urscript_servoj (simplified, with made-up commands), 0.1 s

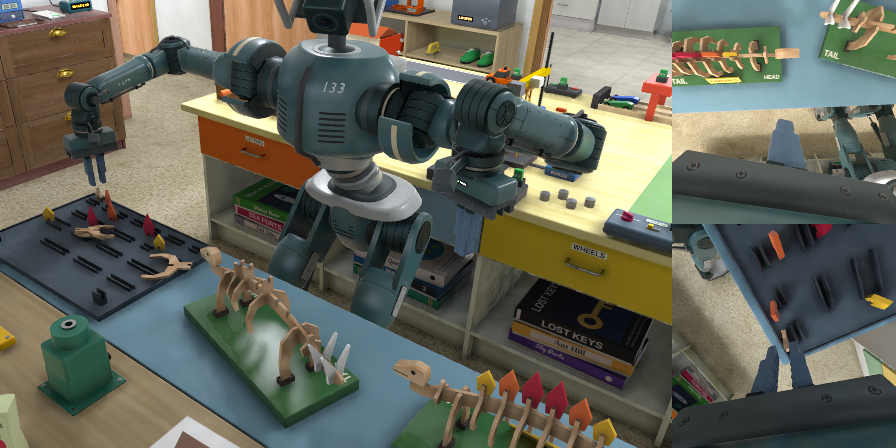R joints 98 102 -106 108 -93 83 -70, 302 -522 67, 0 1 -100, 97 -24 0, 15. L joints 134 81 -109 96 -80 113 -1, 371 476 279, 0 -1 -100, -29 -96 0, 0. Torso joints 309. Base. Camera 1121 774 745, -72 -50 -49, -58 81 3
right: servoj([1.7122, 1.7859, -1.8433, 1.8830, -1.6295, 1.4503, -1.2263])
right: rq_move(220)
left: servoj([2.3304, 1.4205, -1.8959, 1.6802, -1.4035, 1.9786, -0.0172])
left: rq_move(255)
set_torso([0.309])
set_base([0.000, 0.000, 0.0000])

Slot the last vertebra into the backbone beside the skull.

right: servoj([1.7093, 1.7837, -1.8446, 1.8839, -1.6322, 1.4447, -1.2229])
left: servoj([2.3312, 1.4207, -1.8950, 1.6813, -1.4038, 1.9815, -0.0171])
set_base([0.000, 0.000, 0.0001])
